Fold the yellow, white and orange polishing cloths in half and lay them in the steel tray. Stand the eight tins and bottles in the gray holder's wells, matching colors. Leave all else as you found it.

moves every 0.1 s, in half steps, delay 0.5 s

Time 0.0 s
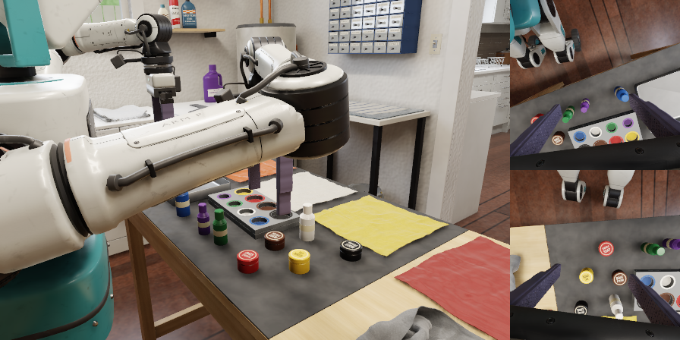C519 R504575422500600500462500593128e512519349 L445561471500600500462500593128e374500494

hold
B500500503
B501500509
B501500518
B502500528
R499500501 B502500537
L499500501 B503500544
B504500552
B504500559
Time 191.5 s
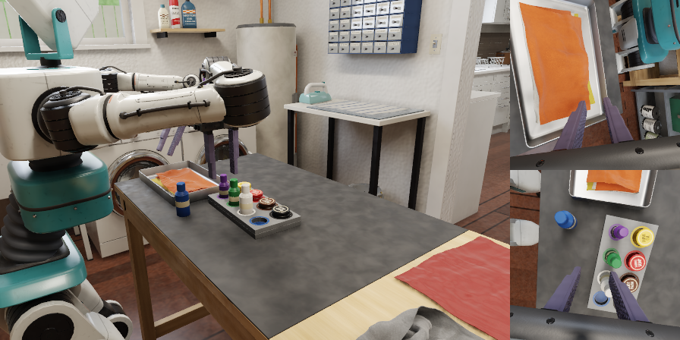C519 R474584488500600500583500556053e494523415 L417591571463583458432445452032e368530591

R472550509
R486570506
R492580503e502536510
R496568501500498500500
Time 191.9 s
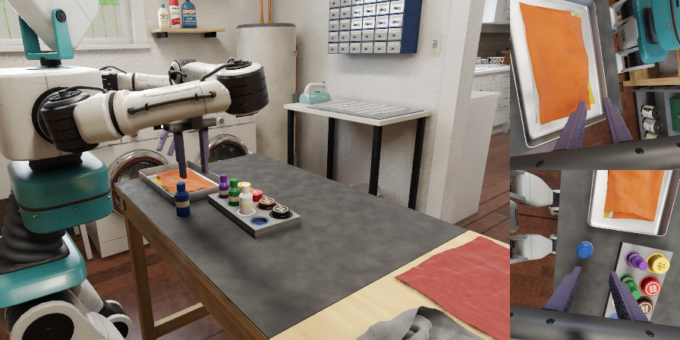C519 R455585493500600500583500556053e494522429 L417591571463583458432445452032e368530591

R500546500
R500522500
R500506500
hold
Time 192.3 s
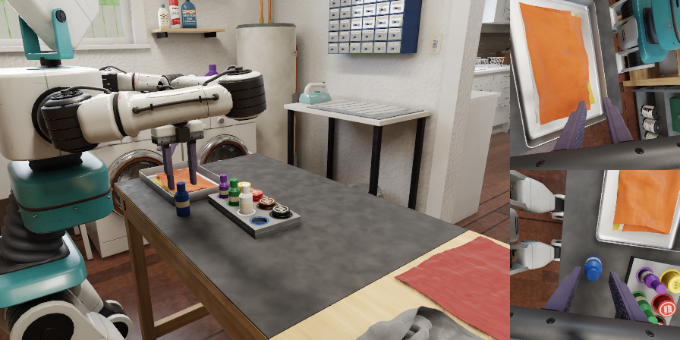C519 R447596495500600500583500556053e493527436 L417591571463583458432445452032e368530591

hold
R501500499500500500497
hold
R500500500
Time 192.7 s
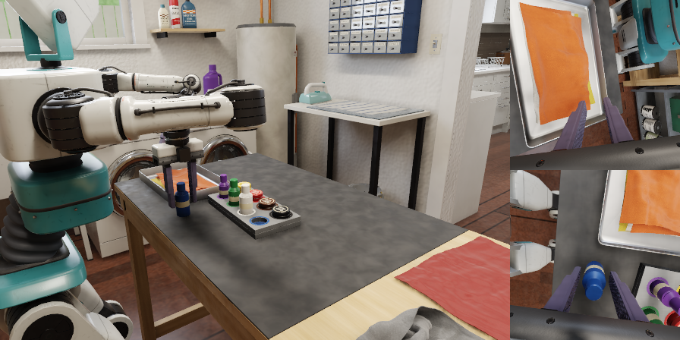C519 R447607495500600500582500557053e493532437 L417591571463583458432445452032e368530591

hold
R500500500500500500497
hold
R500500500500500500497
hold
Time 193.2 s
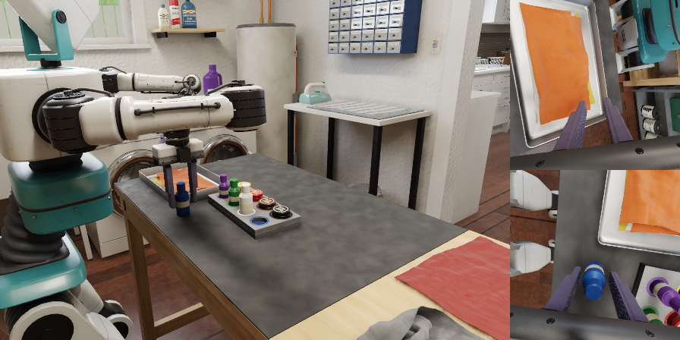C519 R447607495500600500582500557052e493532437 L417591571463583458432445452032e368530591

R500500500500500500497
hold
R500500500500500500497
hold
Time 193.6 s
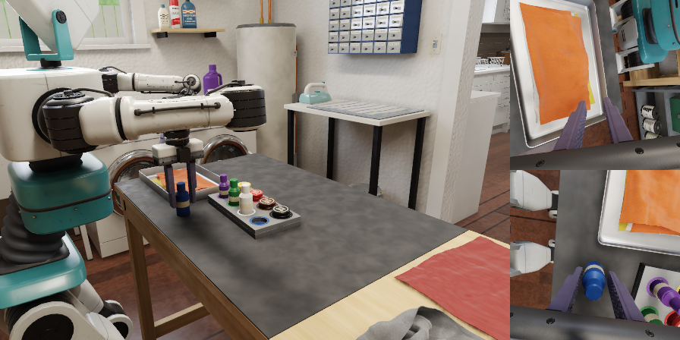C519 R447607495500600500582500557045e493532437 L417591571463583458432445452032e368530591

R500500500500500500497
hold
R500500500500500500497
hold
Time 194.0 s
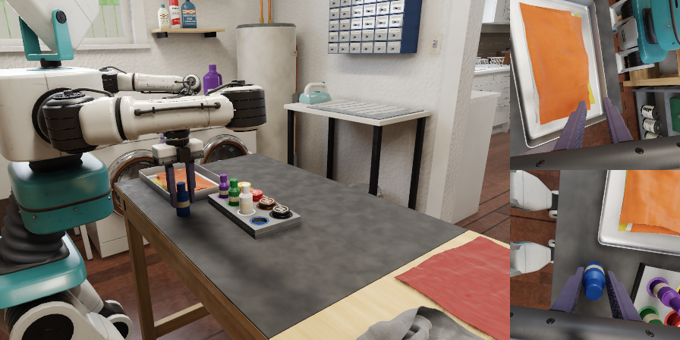C519 R447607495500600500582500557039e493532437 L417591571463583458432445452032e368530591

hold
R500500500500500500497
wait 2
R500480500
R500462500
R504458499
R511464488
R529472470
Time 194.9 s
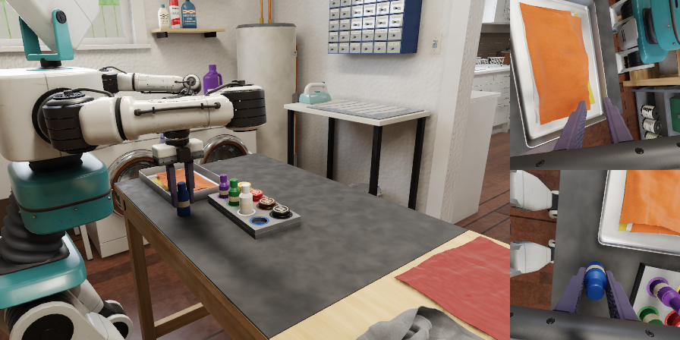C519 R447607495500600500582500557036e493532437 L417591571463583458432445452032e368530591

R544482454
R556488445
R558492440
R554494441e494500411
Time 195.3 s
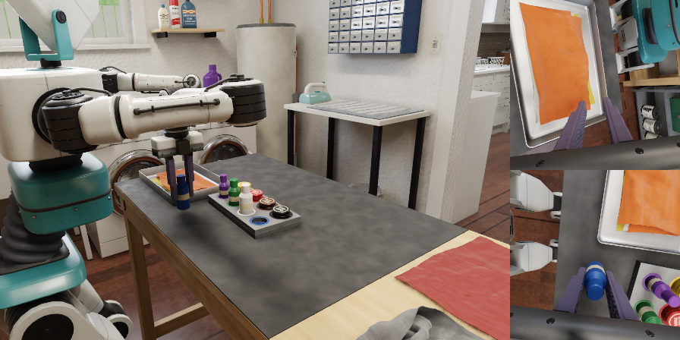C519 R447601495500600500582500557036e493529436 L417591571463583457432445452032e368530591

R551494447e489498422
R550496448e485500427
R550496448
R549496452
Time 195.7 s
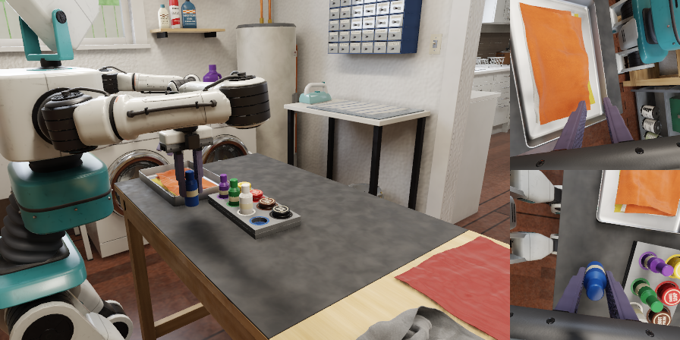C519 R456596486500600500582500557036e495527421 L417591571463583457432445452032e368530591

R552496458
R559496471
R566496480
R569498494
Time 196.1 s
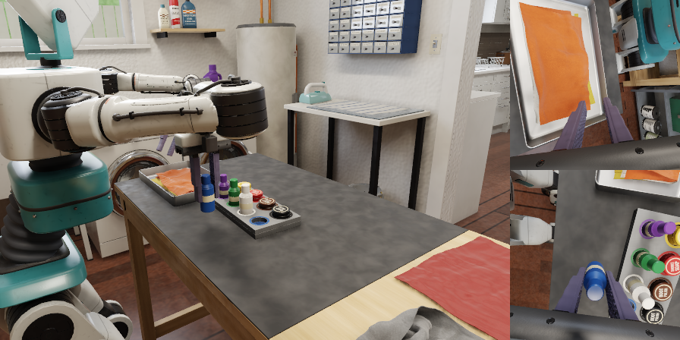C519 R468595474500600500582500557036e493528402 L417591571463583457432445452032e368530591

R569500509
R565504521
R557510527e513496532
R534522519
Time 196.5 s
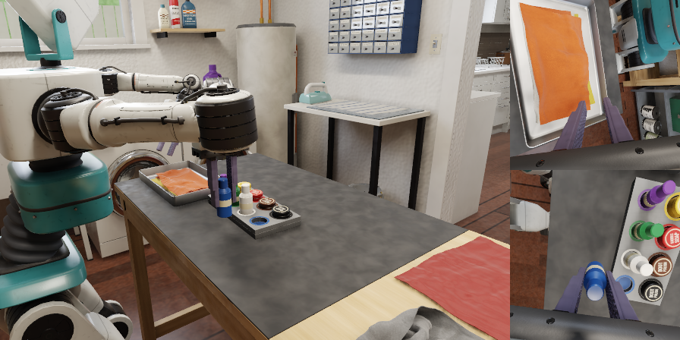C519 R480594465500600500582500557036e488529390 L417591571463583457432445452032e368530591

R510528507
R499520501
hold
hold
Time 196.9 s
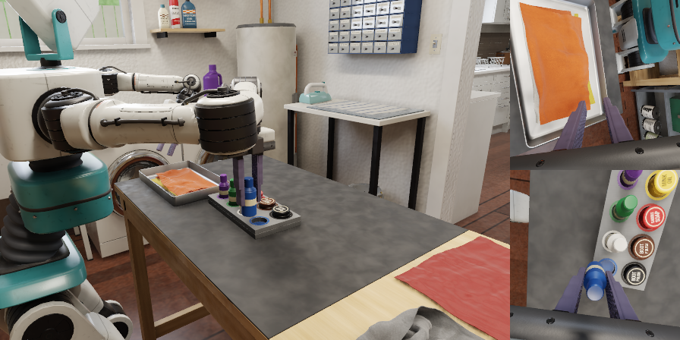C519 R497595467499600500582501557036e490530393 L417591571463583458432445452032e368530591

R500500500
R500502500
R500504500
R500506500
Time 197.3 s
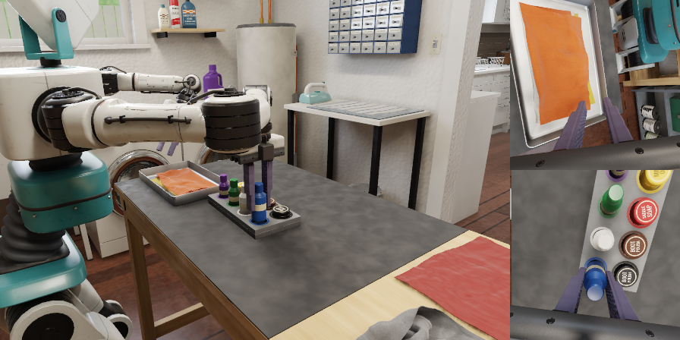C519 R500600469500600500582500557036e490531394 L417591571463583458432445452032e368530591

R500508500
R500508500
R500508500
R500508500
R500508500
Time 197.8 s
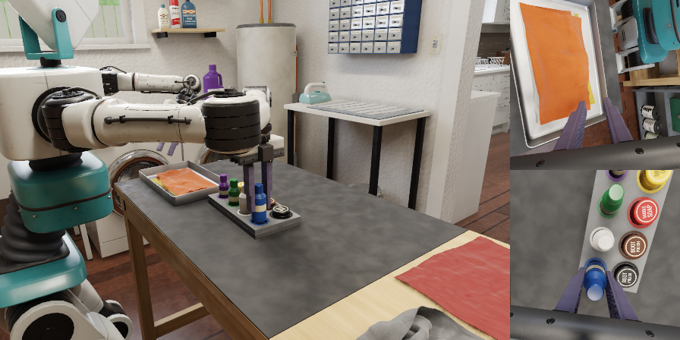C519 R500600469500600500582500557036e490531394 L417591571463583458432445452032e368530591

R500508500
R500508500
R500508500
R500508500
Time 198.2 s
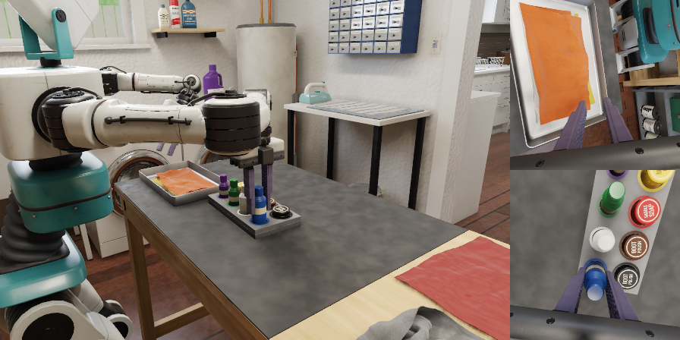C519 R500602469500600500582500557036e490532394 L417591571463583458432445452032e368530591

hold
R500500500
hold
hold
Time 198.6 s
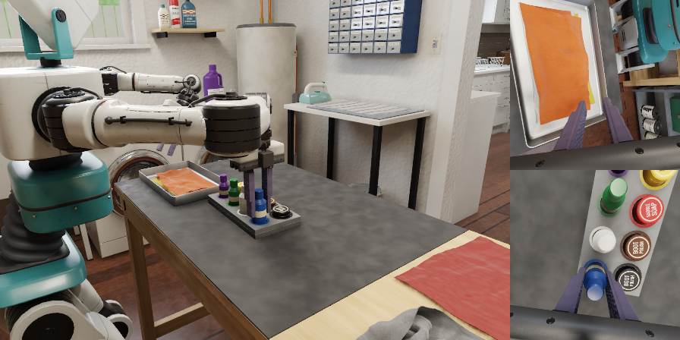C519 R500604469500600500582500557036e490532394 L417591571463583458432445452032e368530591

hold
hold
hold
R500500500500500500512
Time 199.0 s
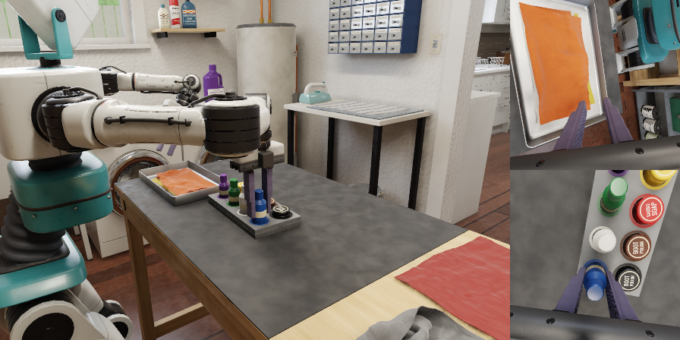C519 R500604469500600500582500557036e490532394 L417591571463583458432445452032e368530591

hold
hold
hold
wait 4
R500480500 L501490501
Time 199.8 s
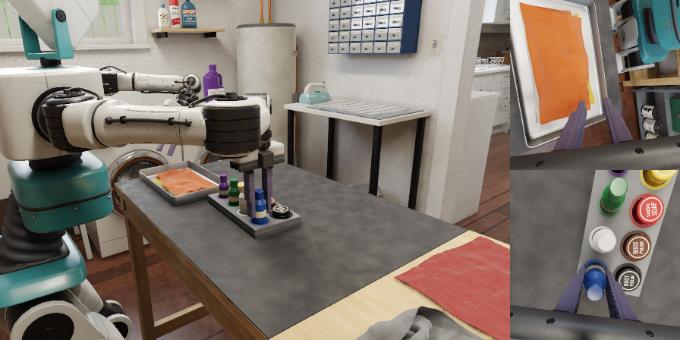C519 R500604469500600500582500557042e490532394 L417591571463583458432445452032e368530591

R500456500 L503478503e503478497
R500436500 L503466506e504468496
R500426500501500501504 L502460507500500500506e500462494
R501432499 L499462507503500497500e494462497
R501444493499500501514 L497466509507502493521e484462499
R504454482 L492472509514502488500e469466503
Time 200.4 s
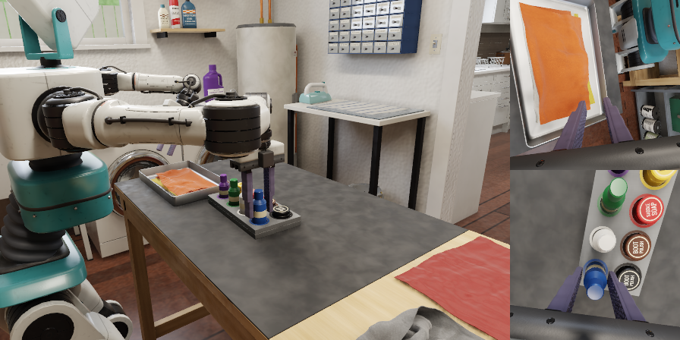C519 R500602469500600500582500557048e490532394 L418590571463583457432445452032e368530591

R509462467500500500510 L489474509518502484515e452470507
R513468452 L483476509521504481500
R514474442500500500511 L482478507521504481514
R516480437 L482482507518504481500
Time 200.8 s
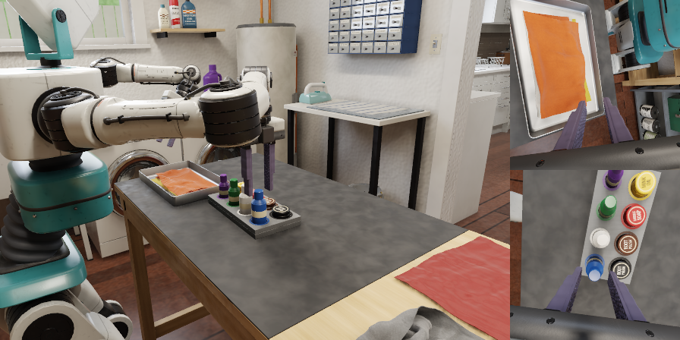C519 R500588469500600501582500557052e490527394 L418582572464584458431446451034e368522590

R516482435497500500513 L482486507517502483513
R516484435 L482490507517502486500
R516486435500502500513 L483492506514502488513
R517490430 L482494505511500488500
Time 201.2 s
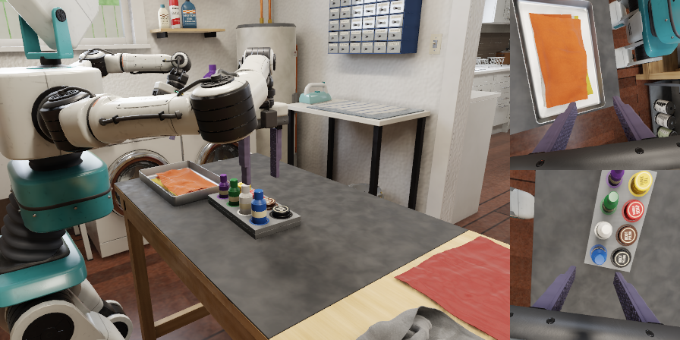C519 R502578462500600501582500557072e488525389 L415576574473592471424461447068e358515591

R518490426499500499513 L480494503511500488513
R518490423 L480494503511500488500
R517494422499500501506 L483496503513500490507
R516498435 L487498502511500491500
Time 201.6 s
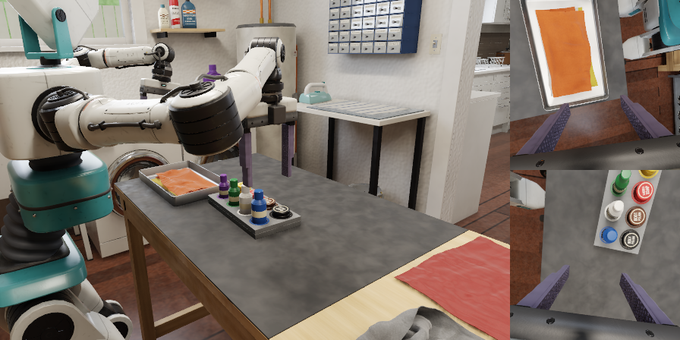C519 R505574447499600500582500557096e482527379 L411573576486598485419480444095e346513592

R510500452 L492500500506500494500
R505500474499500499500 L494500500503500497500
L497500500
hold
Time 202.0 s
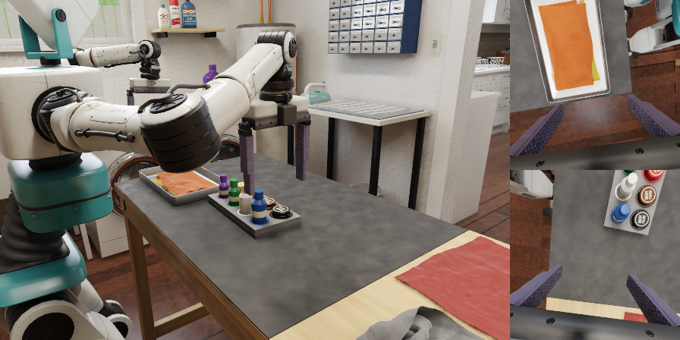C519 R510572431500600501583500556122e475529369 L407571577495600494418493443121e336514591

hold
hold
hold
hold
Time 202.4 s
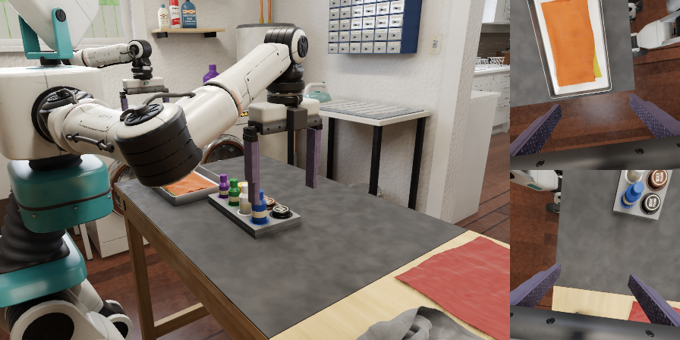C519 R512571420499600501583500556128e470531364 L405571577500600500418500443128e332515591

hold
hold
hold
hold
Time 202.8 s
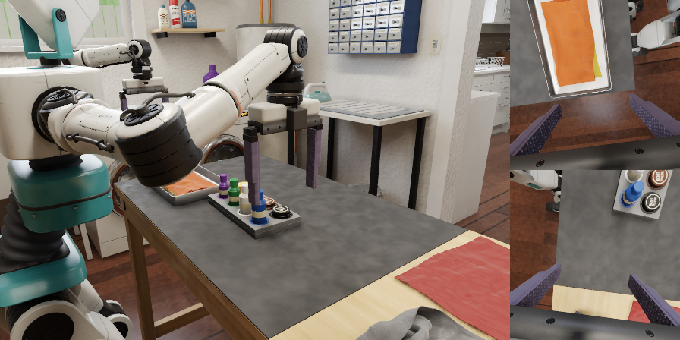C519 R512571420500600500583500556128e470531364 L405571577500600500418500443128e332515591

hold
hold
hold
hold
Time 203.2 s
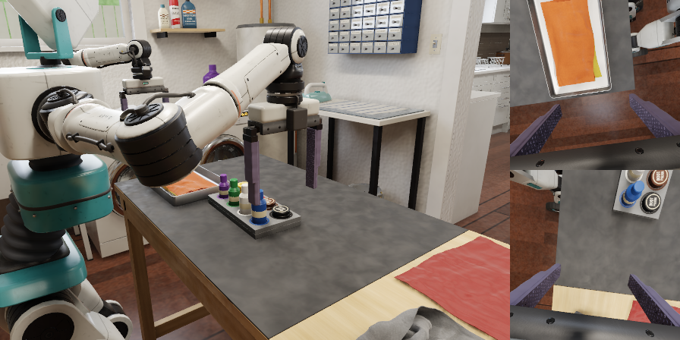C519 R512571420500600500583500556128e470531364 L405571577500600500418500443128e332515591

hold
hold
hold
hold
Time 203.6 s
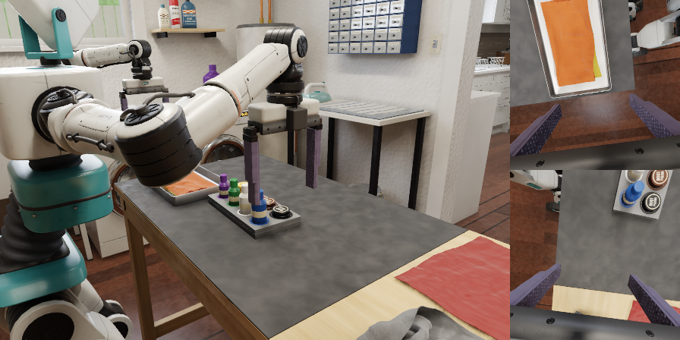C519 R512571420500600500583500556128e470531364 L405571577500600500418500443128e332515591

done
